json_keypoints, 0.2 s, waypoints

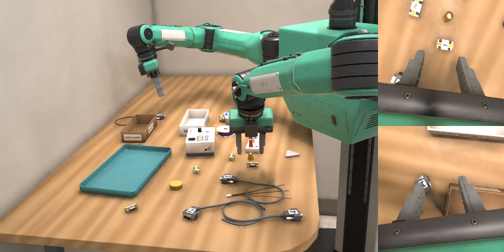R 400 -508 124, -23 10 -97, 38 92 1, 50. L 367 -7 65, -15 -24 -96, -84 54 -1, 48. Base. Camera 1000 885 557, -42 -83 -36, -88 47 -7
{"right": {"points": [427.0, -520.7, 240.1, 386.3, -540.6, 123.5, 413.3, -475.7, 124.2]}, "left": {"points": [384.9, 21.7, 180.1, 338.4, 10.8, 64.9, 395.2, -25.8, 65.3]}, "base": [0.0, 0.0, 0.000]}

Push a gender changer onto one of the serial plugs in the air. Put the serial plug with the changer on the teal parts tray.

{"right": {"points": [420.5, -554.9, 209.7, 382.7, -582.6, 93.7, 396.6, -513.7, 94.0]}, "left": {"points": [385.0, 21.2, 180.7, 338.6, 10.2, 65.6, 395.5, -26.3, 65.9]}, "base": [-0.1, 0.0, 0.000]}
